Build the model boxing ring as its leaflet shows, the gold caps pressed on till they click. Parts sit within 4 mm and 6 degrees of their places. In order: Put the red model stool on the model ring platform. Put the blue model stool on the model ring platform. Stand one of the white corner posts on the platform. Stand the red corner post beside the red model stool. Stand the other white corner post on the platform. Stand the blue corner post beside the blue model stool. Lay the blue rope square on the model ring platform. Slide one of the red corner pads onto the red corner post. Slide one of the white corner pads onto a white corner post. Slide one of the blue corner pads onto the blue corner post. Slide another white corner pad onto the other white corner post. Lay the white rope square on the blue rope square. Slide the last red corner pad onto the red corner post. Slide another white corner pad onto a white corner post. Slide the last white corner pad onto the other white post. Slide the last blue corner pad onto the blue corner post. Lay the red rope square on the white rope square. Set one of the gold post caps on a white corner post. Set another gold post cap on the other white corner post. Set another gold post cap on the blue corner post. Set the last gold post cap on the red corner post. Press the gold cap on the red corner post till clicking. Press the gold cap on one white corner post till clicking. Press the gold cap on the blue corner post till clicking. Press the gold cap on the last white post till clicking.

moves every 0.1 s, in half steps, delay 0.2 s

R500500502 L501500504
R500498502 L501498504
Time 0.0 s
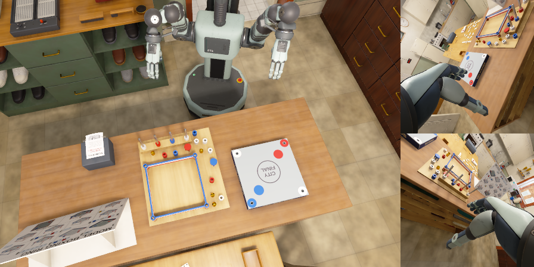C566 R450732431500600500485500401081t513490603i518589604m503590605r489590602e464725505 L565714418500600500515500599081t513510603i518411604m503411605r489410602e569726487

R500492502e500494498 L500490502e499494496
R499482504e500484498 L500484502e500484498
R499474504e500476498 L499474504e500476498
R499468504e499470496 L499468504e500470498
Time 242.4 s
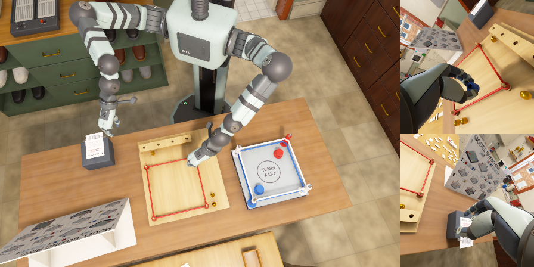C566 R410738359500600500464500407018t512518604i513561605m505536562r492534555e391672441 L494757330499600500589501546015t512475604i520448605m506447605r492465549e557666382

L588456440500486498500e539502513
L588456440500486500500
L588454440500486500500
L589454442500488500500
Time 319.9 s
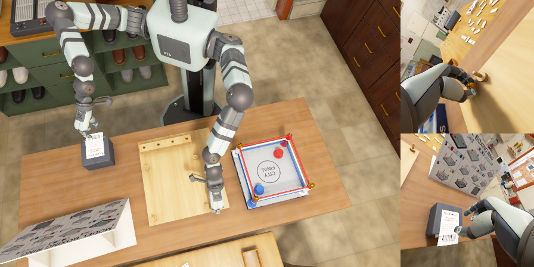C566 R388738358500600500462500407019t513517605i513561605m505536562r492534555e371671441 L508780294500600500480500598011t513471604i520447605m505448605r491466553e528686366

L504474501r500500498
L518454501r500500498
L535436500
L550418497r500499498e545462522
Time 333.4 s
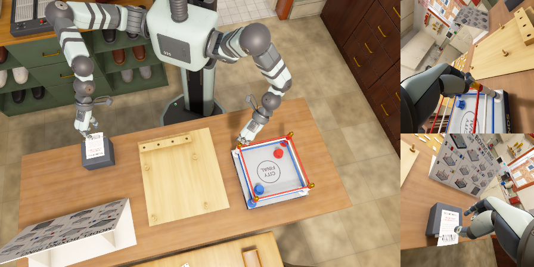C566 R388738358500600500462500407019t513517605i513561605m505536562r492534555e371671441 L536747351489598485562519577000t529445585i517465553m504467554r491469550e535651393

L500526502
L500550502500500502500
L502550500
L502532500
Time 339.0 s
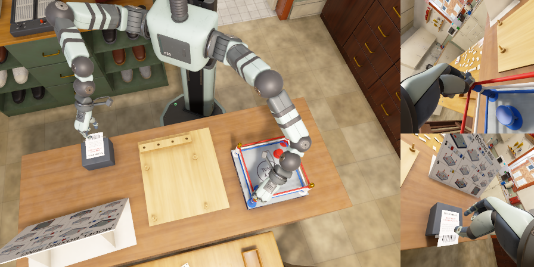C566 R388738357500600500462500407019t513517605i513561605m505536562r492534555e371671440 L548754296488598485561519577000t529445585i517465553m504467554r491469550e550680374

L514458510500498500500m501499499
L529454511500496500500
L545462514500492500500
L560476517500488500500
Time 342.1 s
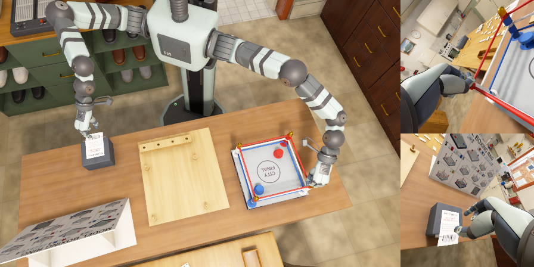C566 R388738358500600500462500407019t513517605i513561605m505536562r492534555e371671441 L601754309495598480524521595000t529445585i517465553m505466553r491469550e573685388

L501536506
L503536506m499501501
L503536507
hold
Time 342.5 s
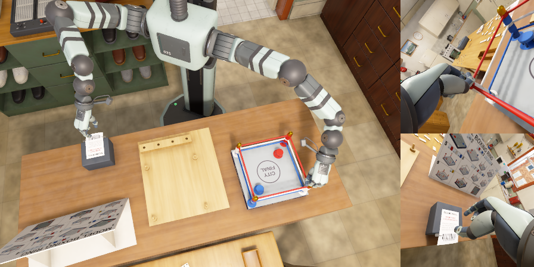C566 R388738359501600500462500407019t513517605i513561605m505536562r492534555e371671440 L600755309495597478524522594000t529445585i517465553m505466553r491469550e573686387

hold
Rt500496500i500503500 L503520507i501499500
Rt500493500i500507500 L503504507
Rt500490500i500510500 L503488506
Rt500489500i500511500 L501472504i500500501
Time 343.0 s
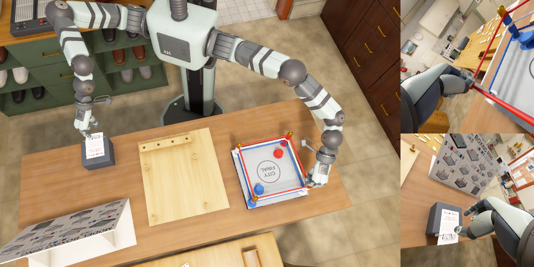C566 R388738358501600500462500407021t513516605i513563605m505537562r492534555e371671440 L600755309495598479523521595000t529445585i517465553m504466554r491469550e573686388

Rt500488500i500511500 L496462503
Rt500488500i500511500 L490460502
Rt500488500i500511500 L476456490
Rt500488498i500511498 L460452473502500500500m501500500
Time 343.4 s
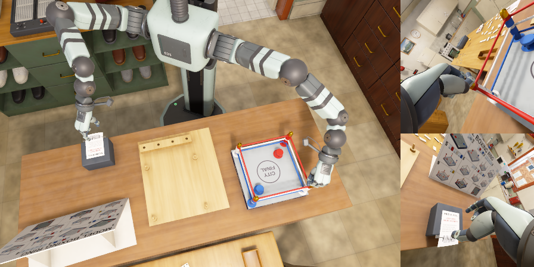C566 R388738357500600500462500407038t513505605i513574605m505537562r492534555e371671441 L601751309495598481523520595000t529445586i518464553m504467554r491469550e572683388

L439460457
Rt500496499 L423476447502502498500
L410486444504504497500
Ri500501500 L402492447
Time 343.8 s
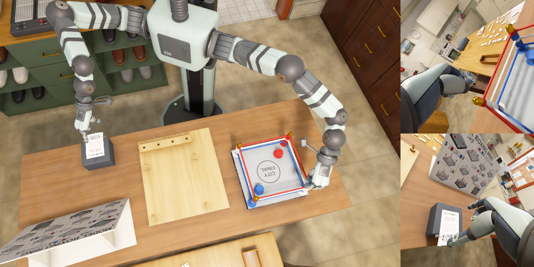C566 R388738358500600500462500407058t513491604i513587604m505537562r492534555e371671441 L593742304495598482523519595000t529445586i518464554m505467554r491469550e567677386

L399494452504502499500
L396494459504504499500
L394494465504504499500
L389494474504504499500
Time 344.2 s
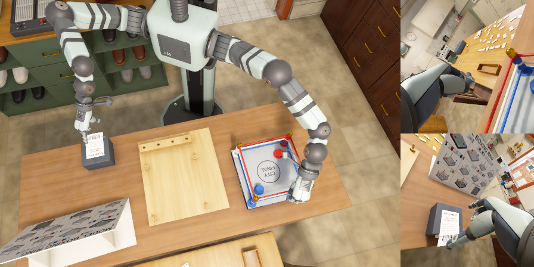C566 R388738358500600500462500407061t513490603i513590604m505537562r492534555e371671441 L573741292496599485525516595000t529445586i518464554m505467554r491469550e555674379

L387492485506504499500e423488482
L387492493506504497500
L387492503506506497500
L387494515506506499500
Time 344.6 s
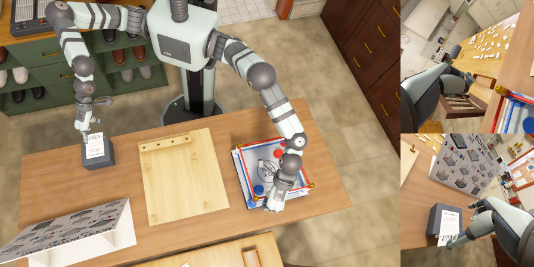C566 R388738358500600500462500407061t513490603i513589604m505537562r492534555e371671441 L551740286496599489528512595000t529445586i518464554m505467554r491469550e540672375

L391494529506504499500
L393494537506504497500
L395492546506504497500
L398494554504504499500
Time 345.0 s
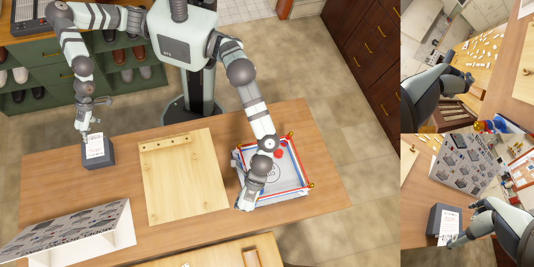C566 R388738358500600500462500407061t513490603i513589604m505537562r492534555e371671441 L527739288497600493532507595000t529445586i518464554m505467554r491469550e525666376

L404494563504504499500
L409494568504504499500
L414494573504504499500
L419496576504504499500
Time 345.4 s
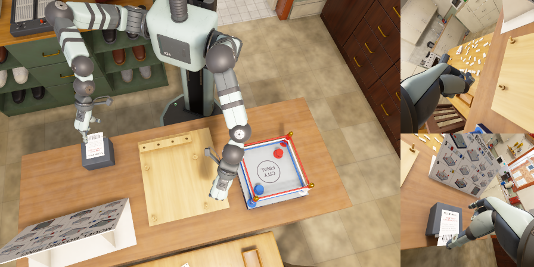C566 R388738358500600500462500407061t513490603i513589604m505537562r492534555e371671441 L506738298499600496535504594000t529445586i518464554m505467554r491469550e509659383

L427496575504502499500
L439496566
L461498550502500500500e476488535
L477498531e495490519
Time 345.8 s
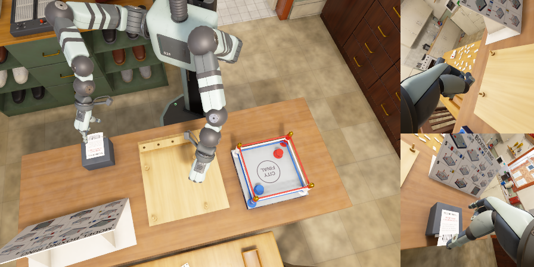C566 R388738358500600500462500407061t513490603i513589604m505537562r492534555e371671441 L489738313499600499537501593000t529445586i518464554m505467554r491469550e496653395

L490498514e503496506
hold
hold
L502498502
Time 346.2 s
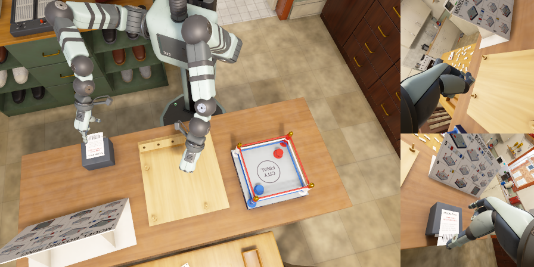C566 R388738358501600500462500407061t513490603i513589604m505537562r492534555e371671441 L482737321500600500537500593000t529445586i518464554m505467554r491469550e493651401

hold
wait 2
R504498501 L504498501
hold
hold
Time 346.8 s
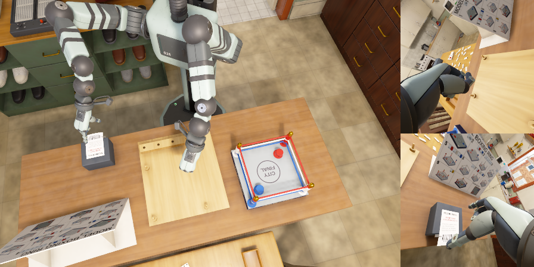C566 R388738358501600500462500407061t513490603i513589604m505537562r492534555e371671441 L482737321500600500537500593000t529445586i518464554m505467554r491469550e494651401

hold
Lt500501501i500502503
Lt499512511i499505522m500501510r500501504
Lt495534520i500490544m499491534r500501523
Lt491551518i502458549m499465548r499483546
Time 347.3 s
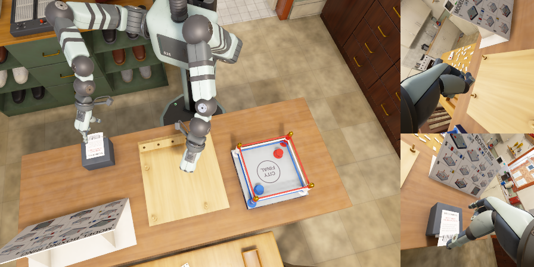C566 R388738358501600500462500407061t513490603i513589604m505537562r492534555e371671441 L483737321500600500537500593000t529447588i517467558m505467556r491469550e494651401

Lt489552508i502444532m498445540r498453548
Lt489537500i500454509m499451520r498441531
Lt491521497m500473504r499459510
Li499491498m500489500r500481499
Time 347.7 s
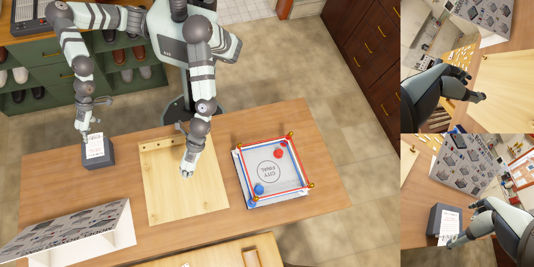C566 R388738358501600500462500407061t513490603i513589604m505537562r492534555e371671441 L483737321500600500537500593057t521497606i519426607m503430605r490445600e494651401

Lr500491498
hold
hold
Lt499500500
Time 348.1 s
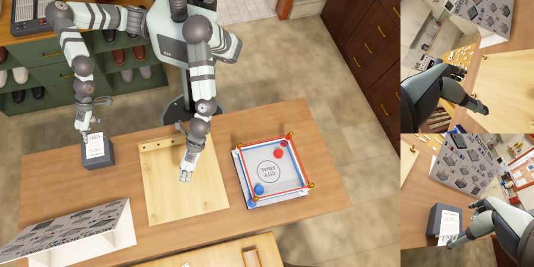C566 R388738358501600500462500407061t513490603i513589604m505537562r492534555e371671441 L483737321500600500537500593081t513510603i518411604m503411606r490411602e494651401

hold
hold
hold
hold
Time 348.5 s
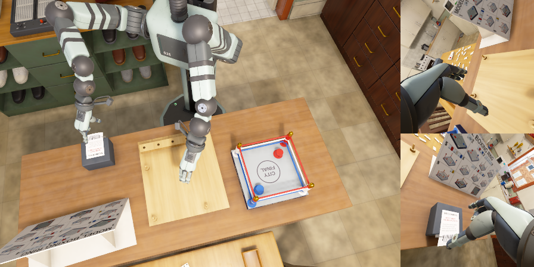C566 R388738358501600500462500407061t513490603i513589604m505537562r492534555e371671441 L483737321500600500537500593081t513511603i518411604m503411606r489410602e494651401

hold
hold
hold
hold
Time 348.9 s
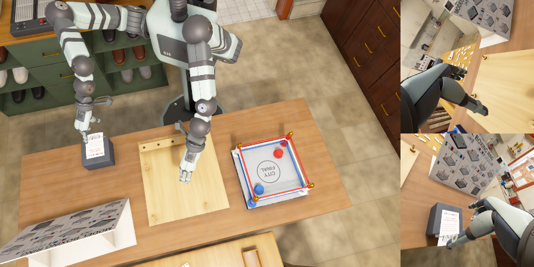C566 R388738358501600500462500407061t513490603i513589604m505537562r492534555e371671441 L483737321500600500537500593081t513510603i518411604m503411606r489410602e494651401

done
